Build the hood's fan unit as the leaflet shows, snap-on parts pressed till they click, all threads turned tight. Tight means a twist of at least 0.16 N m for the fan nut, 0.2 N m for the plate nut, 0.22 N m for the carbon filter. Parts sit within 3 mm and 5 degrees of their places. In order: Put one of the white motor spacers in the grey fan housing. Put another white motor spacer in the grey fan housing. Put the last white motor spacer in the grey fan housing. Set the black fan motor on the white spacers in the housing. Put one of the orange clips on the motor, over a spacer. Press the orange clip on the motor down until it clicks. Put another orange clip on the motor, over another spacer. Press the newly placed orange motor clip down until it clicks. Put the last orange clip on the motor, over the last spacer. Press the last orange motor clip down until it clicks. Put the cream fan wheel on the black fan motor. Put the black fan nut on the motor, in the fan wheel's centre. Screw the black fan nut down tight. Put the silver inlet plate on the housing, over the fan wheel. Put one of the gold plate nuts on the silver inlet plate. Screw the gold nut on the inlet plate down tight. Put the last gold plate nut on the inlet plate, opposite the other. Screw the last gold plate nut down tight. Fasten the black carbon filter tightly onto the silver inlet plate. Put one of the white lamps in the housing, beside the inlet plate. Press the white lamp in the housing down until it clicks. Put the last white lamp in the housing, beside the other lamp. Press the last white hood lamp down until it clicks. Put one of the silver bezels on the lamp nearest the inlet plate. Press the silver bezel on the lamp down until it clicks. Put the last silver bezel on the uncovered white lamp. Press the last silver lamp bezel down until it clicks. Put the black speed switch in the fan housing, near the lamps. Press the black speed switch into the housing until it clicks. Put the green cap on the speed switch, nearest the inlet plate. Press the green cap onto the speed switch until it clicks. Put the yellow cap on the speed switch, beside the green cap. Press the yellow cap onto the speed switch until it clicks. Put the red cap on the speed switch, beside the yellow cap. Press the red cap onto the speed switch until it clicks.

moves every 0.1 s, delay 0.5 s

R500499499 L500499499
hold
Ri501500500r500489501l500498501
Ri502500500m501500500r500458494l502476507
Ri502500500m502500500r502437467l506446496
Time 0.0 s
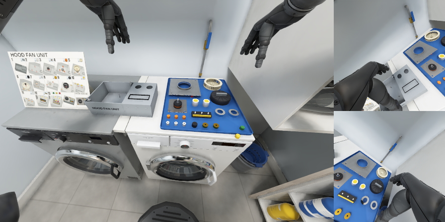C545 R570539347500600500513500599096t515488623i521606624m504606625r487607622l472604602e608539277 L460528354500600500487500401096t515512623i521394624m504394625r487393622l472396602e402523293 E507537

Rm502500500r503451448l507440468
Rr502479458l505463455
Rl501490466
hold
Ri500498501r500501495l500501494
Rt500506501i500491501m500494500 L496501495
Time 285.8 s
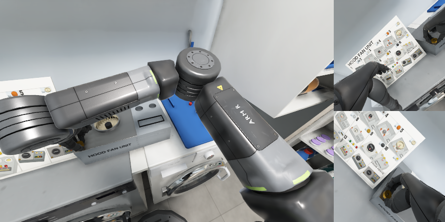C542 R433588298500600500449500586016t518532624i525563626m506562625r490543556l478542551e517532312 L378564256500600500525500403096t515512623i521394624m504394625r487393622l472396602e375562170 E480535

Rt504525490
hold
R501499499500502500500t504526489i496484494m500487495
R501499500500504500500
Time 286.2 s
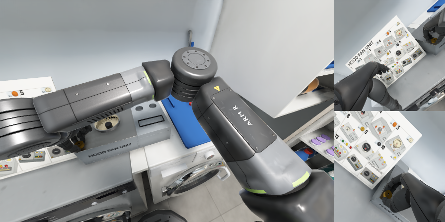C542 R433588298500600500456500590016t519532624i525563626m506563625r490543556l478542551e515532311 L378564256500600500525500403096t515512623i521394624m504394625r487393622l472396602e375561170 E480535

R501499500500506500500
R501499500500508500500
R501499500500508500500
R501499500500508500500
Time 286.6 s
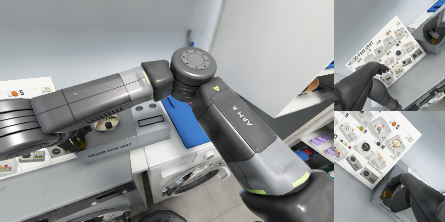C542 R433588298500600500457500590016t518532624i525562625m506563625r490543556l478542551e515532311 L378564256500600500525500403096t515512623i521394624m504394625r487393622l472396602e375561170 E480535

R502499500500508500500t504526490i496485495
R502499500500508500500
R502500500500508500500
R502500500500508500500t504524491i497486495m500488495
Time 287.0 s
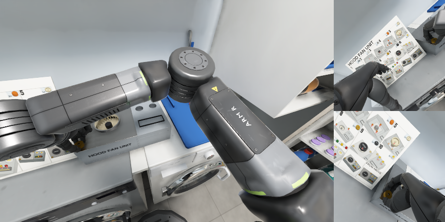C542 R433588298500600500465500594016t517532624i525562625m506563625r490543556l478542551e513532310 L378564256500600500525500403096t515512623i521394624m504394625r487393622l472396602e375561170 E480535

R502500500499508500500t504522491m500489495
R502500500499508500500t505521492i497487495m500489496
R502500500500508500500t504521492i496488495
R502499500500508500500t505523491i496487495m499488495
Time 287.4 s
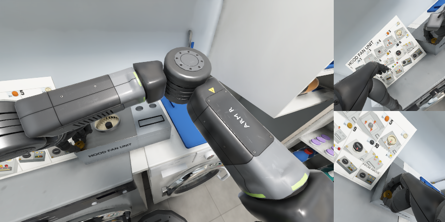C542 R433588298500600500474500597016t516532624i525562626m506563625r490543556l478542551e511532308 L379564256500600500525500403096t515512623i521394624m504394625r487393622l472396602e376561170 E480535

R502499500500506500500t505525490i496486495m499487495
R503499500500504500500t506527489i496485495m499486494
Rt507528488i497485494m500485494
hold
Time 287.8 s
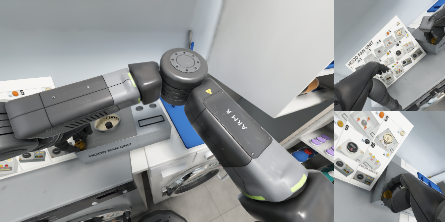C542 R433588298500600499484500599016t515532624i525562625m506563625r490543556l478542551e509532307 L379564256500600500525500403096t515512623i521394624m504394625r487393622l472396602e376561171 E480535

Rt507527489m500486494
hold
R502499500500503500500
R503499500500506500500t506526490i496486495
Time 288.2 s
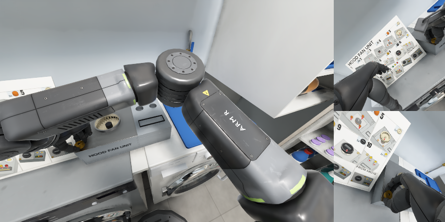C542 R433588298500600500490500599016t514532624i524562625m505563625r490543556l478542551e508532306 L379564256500600500525500403096t515512623i521394624m504394625r487393622l472396602e376561171 E480535

R503499500500508500500
R503499500499508500500
R503500500499508500500
R503500500500509500500t507525490m500487495
R503499500500509499500
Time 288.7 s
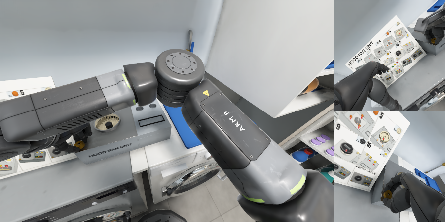C542 R433588298500600500492500600016t515532624i525561625m505563625r490543556l478542551e507532306 L379564256500600500525500403096t515512623i521394624m504394625r487393622l472396602e376561171 E480535

R503499500500509499500
R503500500500508500500t507524491
R504500500500508500500
R504499500500508500500
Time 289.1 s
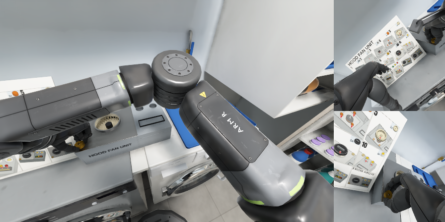C542 R433588298499600499502501600016t514532624i525561625m505563625r490543556l478542551e506533304 L379564256500600500525500403096t515512623i521394624m504394625r487393622l472396602e376561171 E480535

R504499500500508499500t508523491i496487495m500488495
R504500500500509499500
R504500499500508500500t509523491
R504499499500506500500t509524491
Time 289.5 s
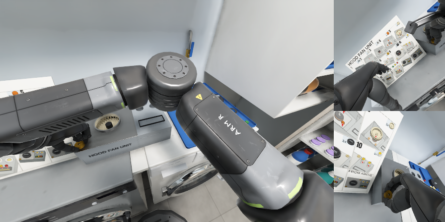C542 R433588298499600500512500599016t513532624i525561625m505564625r490543556l478542551e504533303 L379564256500600500525500403096t515512623i521394624m504394625r487393622l472396602e376561171 E480535

Rt509526489i497485494m500488495
Rt508528489i497483494
hold
Rt507528488
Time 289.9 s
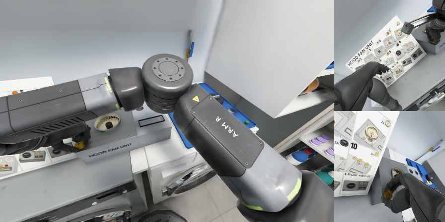C542 R433588298500600500523500597017t513531624i524562625m506563625r490543556l478542551e502534301 L379564256500600500525500403096t515512623i521394624m504394625r487393622l472396602e376561171 E480535

hold
hold
R500500499t507527489
hold
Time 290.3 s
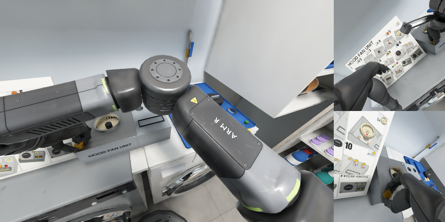C542 R433588298500600500525500597016t515531624i524563625m506562625r490543556l478542551e501534301 L379564256500600500525500403096t515512623i521394624m504394625r487393622l472396602e375561170 E480535

hold
Rt506520493i497487496m500491497
Rt502507498i499496499m500497499
Rt500499500i500501500m500501500
Rt500499500i500501500
Rt500498500i500502500m500501500
Rt501498500i500502500m500502500
Rt501496500i500504500m500504500
Ri500504500
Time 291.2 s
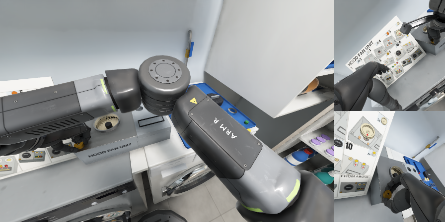C542 R433588298500600500525500597019t514531624i524564626m506564625r490543556l478542551e500534301 L379564256500600500525500403096t515512623i521394624m504394625r487393622l472396602e375561170 E480535

Rt500498500i500504500m500503499
Ri500504500
R502499501499499500500
R502499501500492500500m500499500
R501499500500483500500
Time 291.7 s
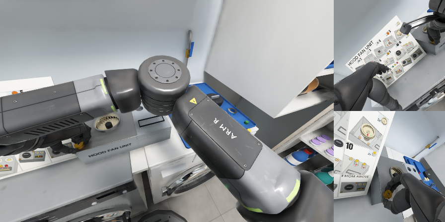C542 R433588297500600500525500597026t515527624i524567625m506567625r490543556l478542551e500534301 L379564256500600500525500403096t515512623i521394624m504394625r487393622l472396602e375561170 E480535

R501499500500466500500e521493515
R501499500499452500500i501500501
R502499500500444501500i501499501
R502500500500443501500i500498500e544506529
